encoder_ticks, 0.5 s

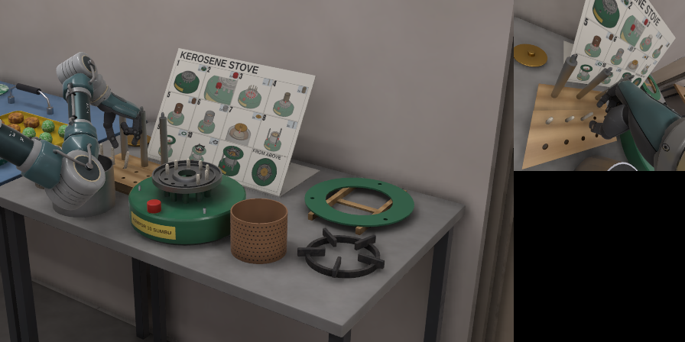R joints 42 31 -37 107 16 -106 63, 577 -173 98, 1 0 -100, 86 -52 0, 19, tips 15 23 124, 16 70 125, 6 44 75, -10 40 66, -21 39 60. Torso joints 618. Base. Camera -745 -1508 840, 75 53 -40, 58 -81 1
2525,2400,1631,3267,2225,845,2767,19,15,23,124,16,70,125,6,44,75,-10,40,66,-21,39,60,618,0,0,2048

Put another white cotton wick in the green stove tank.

2499,2401,1624,3261,2210,872,2777,19,15,24,124,15,70,125,6,44,75,-10,40,67,-20,39,59,618,0,0,2048
